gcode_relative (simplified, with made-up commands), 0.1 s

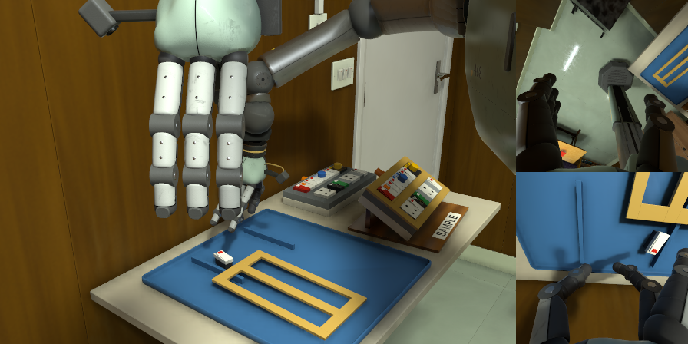R 504 -442 88, 13 -4 -99, 38 93 1, 31, tips 0 -25 145, 23 102 129, 0 24 147, -23 103 129. L 418 246 458, 0 0 -100, 0 -100 0, 126, tips 0 76 145, 23 -74 147, 0 -74 147, -23 -74 147. Base. Camera 333 641 598, 12 -93 -35, -99 -12 -2

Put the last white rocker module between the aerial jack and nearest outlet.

T1 G91 G1 X8.7 Y23.3 Z-2.2 A-0.1 B-0.5 C-4.3 S31.3
T2 G91 G1 X0.1 Y0.3 Z-0.1
